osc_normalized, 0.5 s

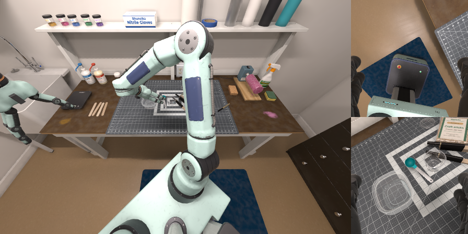R 579 -381 967, 28 -65 -71, -96 -19 -20, 152, tips 0 -92 177, 15 90 178, -15 90 178. L 591 113 1119, 0 0 -100, 31 -95 0, 152, tips 0 92 177, 15 -91 178, -15 -91 178. Camera 24 -54 1507, 43 -43 -79, -71 -70 0

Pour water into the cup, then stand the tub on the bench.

[0.143, 0.156, -0.197, -0.245, 0.109, 0.495, -1.00, 0.000, 0.000, 0.000, 0.000, 0.000, 0.000, 0.000, 0.000, 0.000, 0.000, 0.000, 0.000, 0.000, 0.000, 0.000, -1.00, 0.000, 0.000, 0.000, 0.000, 0.000, 0.000, 0.000, 0.000, 0.000]
